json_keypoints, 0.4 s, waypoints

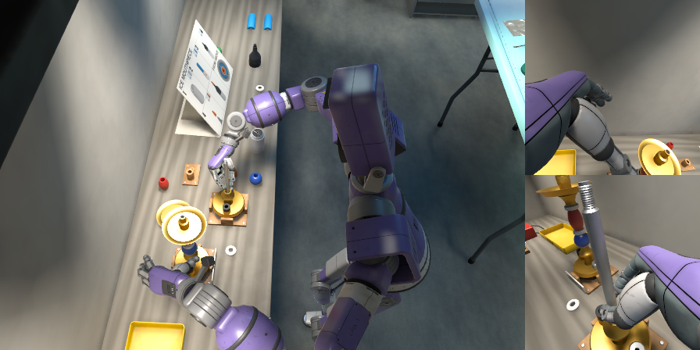R 439 -214 162, -32 57 -76, 87 50 1, 1, tips 18 34 123, 16 56 123, 6 45 63, -10 43 56. L 517 231 475, 7 -76 -64, -100 -9 0, 96, tips 15 12 123, 21 -106 124, 4 -106 125, -13 -107 122. Base. Camera 291 733 1522, 2 -59 -81, -100 -5 2
{"right": {"points": [477.4, -282.3, 253.0, 429.9, -219.7, 161.7, 448.5, -209.0, 161.9], "thumb": [17.9, 34.0, 122.7], "index": [16.3, 56.2, 123.3], "middle": [6.5, 44.7, 62.6], "ring": [-9.9, 42.9, 55.5]}, "left": {"points": [508.8, 322.6, 552.4, 459.1, 226.0, 475.2, 574.6, 236.3, 475.1], "thumb": [15.1, 12.0, 123.1], "index": [21.1, -105.7, 124.2], "middle": [4.0, -106.2, 125.3], "ring": [-12.5, -106.9, 121.5]}, "base": [0.0, 0.0, 0.000]}

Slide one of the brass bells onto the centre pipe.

{"right": {"points": [477.7, -283.7, 213.9, 430.9, -221.2, 122.3, 448.6, -211.0, 122.4], "thumb": [14.9, 44.1, 120.0], "index": [17.3, 49.7, 120.5], "middle": [6.4, 44.8, 62.7]}, "left": {"points": [509.4, 322.0, 552.2, 459.7, 225.4, 475.0, 575.2, 235.7, 474.8]}, "base": [0.0, -0.1, 0.000]}
